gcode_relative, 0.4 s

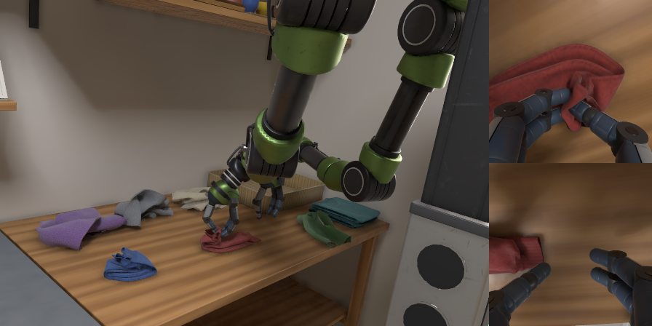R 504 -300 74, 0 0 -100, 0 -100 0, 43, tips 0 -30 145, 12 29 147, -12 29 147. L 531 -125 39, 0 0 -100, 51 86 0, 0, tips 0 6 142, 12 -8 144, -12 -8 144. Base. Camera -266 745 533, 63 -74 -23, -74 -66 13

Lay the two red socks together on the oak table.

T1 G91 G1 X0.2 Y-1.2 Z-0.1 A0.0 B0.0 C0.0 S44.3
T2 G91 G1 X-0.6 Y-1.6 Z-1.3 A0.0 B0.0 C0.5 S0.0
